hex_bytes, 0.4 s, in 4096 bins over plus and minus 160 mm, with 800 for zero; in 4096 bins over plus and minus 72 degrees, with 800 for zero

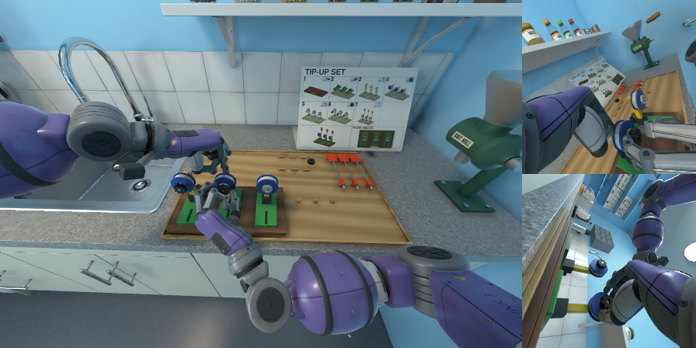R -87 302 256, 1 -3 100, -89 -46 0, 31, tips 15 24 124, 24 70 125, 7 70 126, -10 40 66. L -87 280 305, 32 94 14, -74 34 -59, 0, tips 21 -44 80, 17 -47 124, 6 -44 74, -10 -40 66. Base. Head 2 44. Camera 424, 0 69 72, 100 0 0

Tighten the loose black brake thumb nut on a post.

80180580980B7FE357B7080481F8008007E68008007E4801800800800800800800800800800FFF8008008008027F27FC800800800800800800800800800800800
